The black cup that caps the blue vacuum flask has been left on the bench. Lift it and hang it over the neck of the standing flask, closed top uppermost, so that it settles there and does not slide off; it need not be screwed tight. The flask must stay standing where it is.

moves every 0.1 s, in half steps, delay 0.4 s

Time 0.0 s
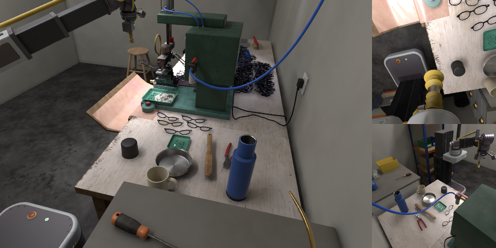C534 R444575521500600500597500475040e425534508

hold
R500504489
R500508472
R500518449
R499524430
R497534413
R499542400
R498550394
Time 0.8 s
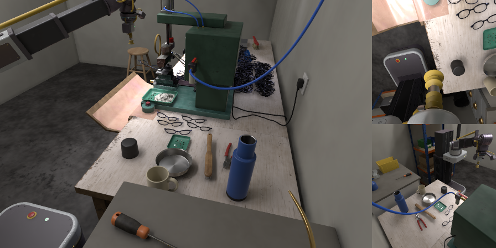C534 R444575520500600500597500475040e425535506

R499556396
R498562398
R497566401
R498572404
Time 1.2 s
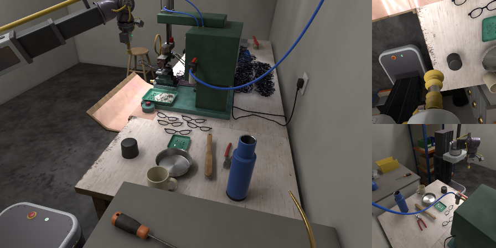C534 R444581504500600500597500475040e424540492

R498576411
R498584415
R499590419
R500594425
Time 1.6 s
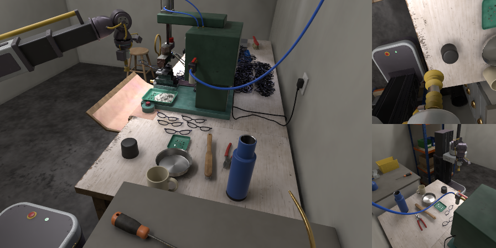C534 R444594482500600500597500475040e422551474

R501596434
R498600439
R499604445
R498600454
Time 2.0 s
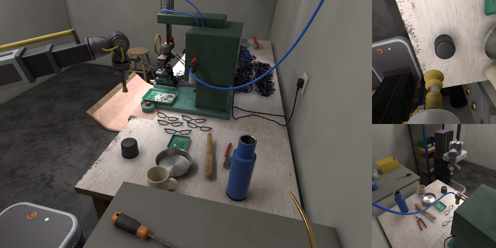C534 R444610466500600500597500475040e421564460

R499586464
R499566475
R500548483
R499528492
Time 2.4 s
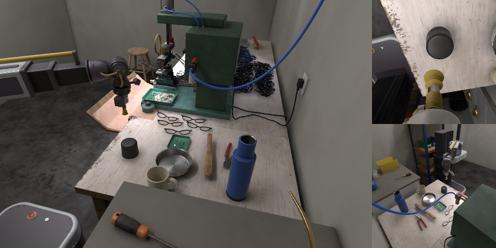C534 R444627456500600500597500475040e420580450

R501514497
R500504500
hold
hold
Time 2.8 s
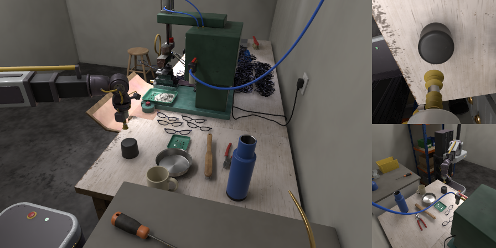C534 R444642450500600500597500475040e420592445

R503512501500500500460
R503526503
R506542504
R504548505
R503550503
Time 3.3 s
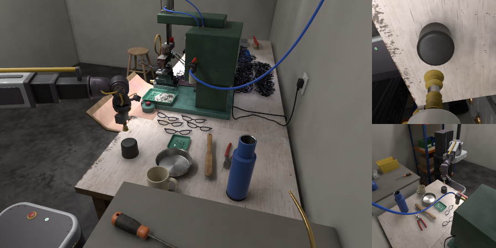C534 R444643450500600500597500475040e420594445

R503546501
R502540499
R500530500
R500522500
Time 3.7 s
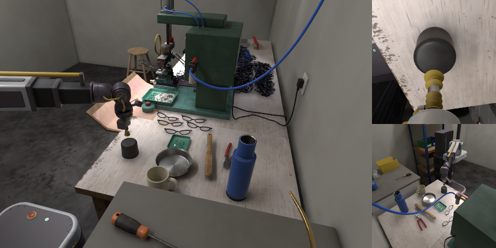C534 R445651451500600500597500475000e421599445

R500514500
R500506500
hold
hold
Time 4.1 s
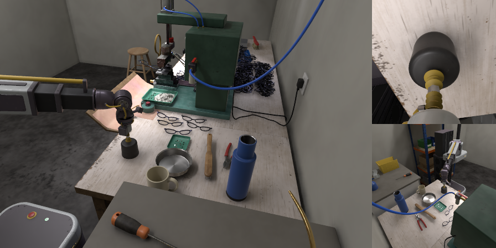C534 R445658451500600500597500475000e421606445

R500488500
R500470500
R500446500
R502426499
R506404498
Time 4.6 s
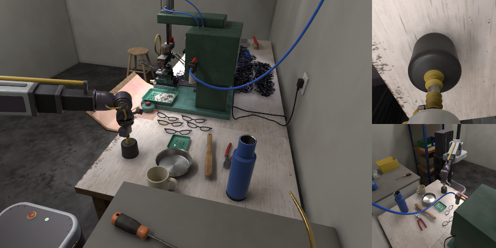C534 R445659451500600500597500475000e421607445

R512388493
R521380488
R532380484
R545384479
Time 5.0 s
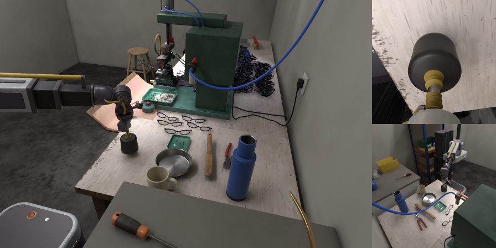C534 R445653451500600500597500475000e421600445

R556390473
R566398466
R573406462
R583414458
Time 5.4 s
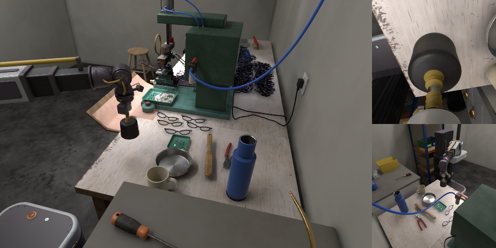C534 R448631449500600500597500475000e424582444

R587422454
R591432453
R597440451
R602450449
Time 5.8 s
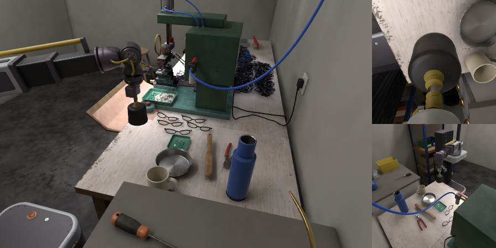C534 R459611444500600500597500475000e436565439

R606460447
R609470444
R611480443
R613490442
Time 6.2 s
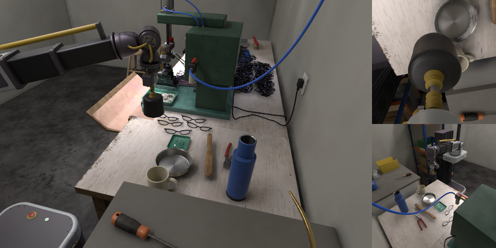C534 R478595434500600500597500475000e454552432

R613496442
R613500442
R610500441
R597500451
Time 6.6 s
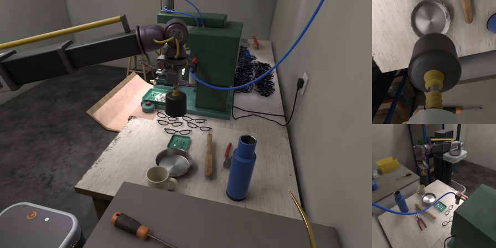C534 R496589426500600500597500475000e474546423

R581500459
R559500469
R541500478
R520498490
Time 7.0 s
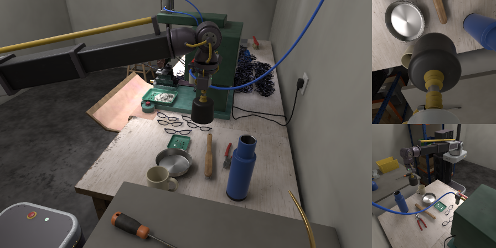C534 R518588415500600500597500475000e496545414

R507498497
hold
hold
R514502492
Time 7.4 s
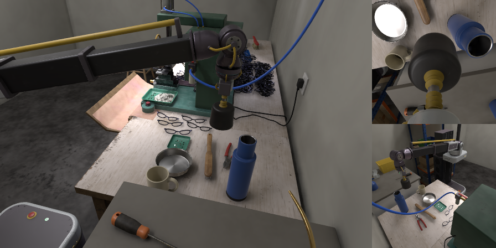C534 R533589407500600500597500475000e509545408

R530502484
R548504473
R556506468
R562508466
R562510466
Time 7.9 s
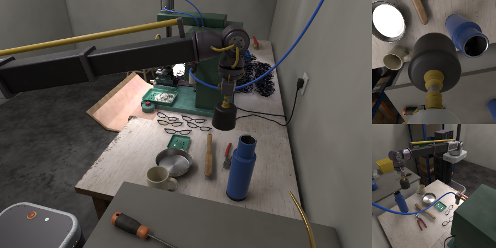C534 R535588406500600500597500475000e510545407

R551516472
R535522480
R520522490
R509518496
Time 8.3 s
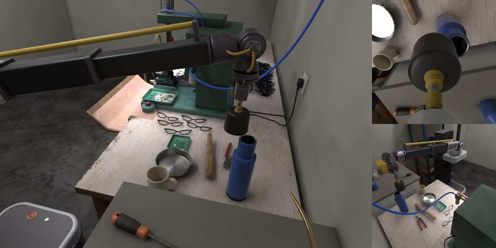C534 R545589401500600500597500475000e520546402

R502510499
hold
hold
hold
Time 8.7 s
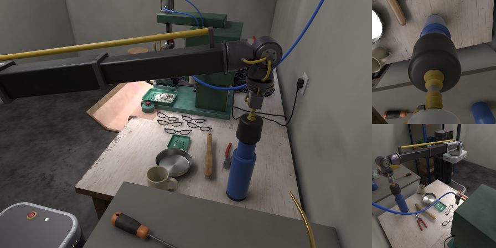C534 R553593397500600500597500475000e528549399

hold
R499502498
R497506499
R497510499
R498510501
R500510500
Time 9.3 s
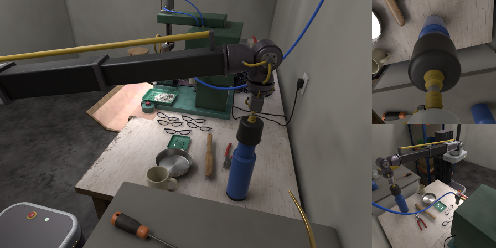C534 R553595397500600500597500475000e528550399

R500512500
R500512500
R500512500
R500512500
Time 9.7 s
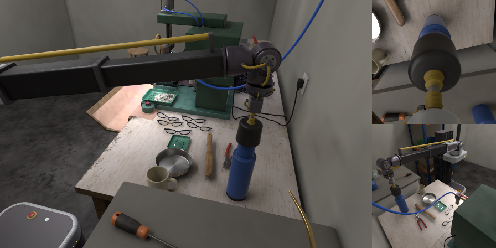C534 R552596397500600500597500475000e528552399

R500512500
R500512500
R500510500
R500512500
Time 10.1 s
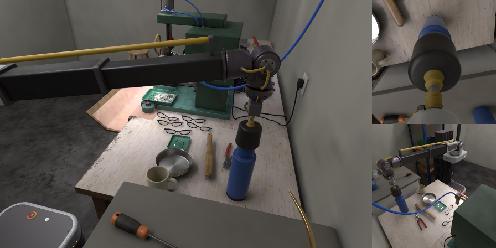C534 R553599397500600500597500475000e528554399

R500512500
R500512500
R500512500
R500512500
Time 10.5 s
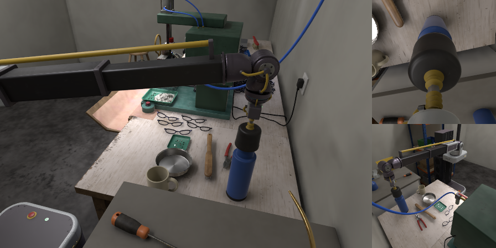C534 R553601397500600500597500475000e528556399

R500512500
R500512500
R500512500
R500512500
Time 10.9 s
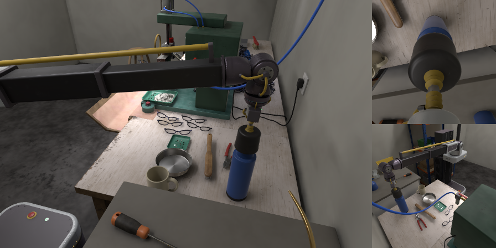C534 R553603397500600500597500475000e528558399

R500512500
R500512500
R500510500
R500510500
